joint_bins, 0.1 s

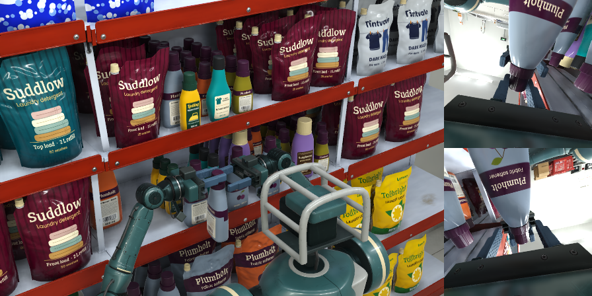R joints 76 25 -32 112 108 -53 -6, 360 36 1245, -4 100 0, -100 -4 -1, 70. L joints 81 43 -32 110 132 -54 -17, 356 56 1276, -5 -100 0, 100 -5 0, 33. Torso joints 284. Base. Camera -830 854 2121, 73 -50 -47, -56 -83 0

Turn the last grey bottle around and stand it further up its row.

129 126 126 128 125 130 129 162 128 128 128 128 128 128 128 3 128 128 128 128
